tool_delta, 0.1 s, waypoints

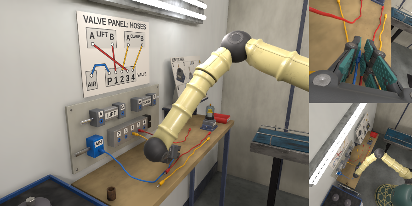R 92 449 893, 39 43 81, 91 -2 -42, 11. Camera 485, 0 24 97, 100 0 0

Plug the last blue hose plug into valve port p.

R518499492510492496489
